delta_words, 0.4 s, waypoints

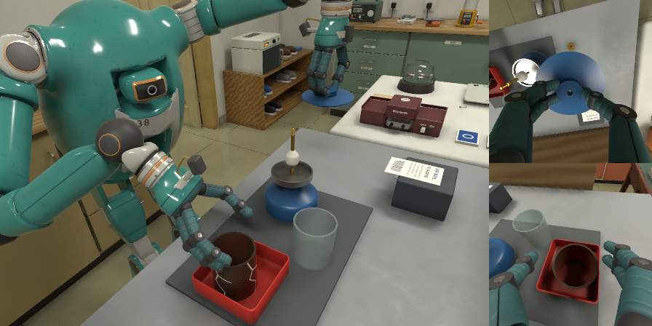R -38 374 387, 73 63 -27, -35 1 -94, 100, tips 0 -59 146, 12 58 147, -12 58 147. L 176 243 700, 0 100 0, 75 0 66, 29, tips 0 24 145, 12 -23 146, -12 -22 146. Base. Camera 500, -3 53 85, 100 5 0

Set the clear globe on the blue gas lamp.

R right 138 down 4 away 59 tipnear 1 ccw 6 tipright 2 open 2t500500500i500501500m500501500 L right 0 close 15t500479492i500518494m500515495 B500500500
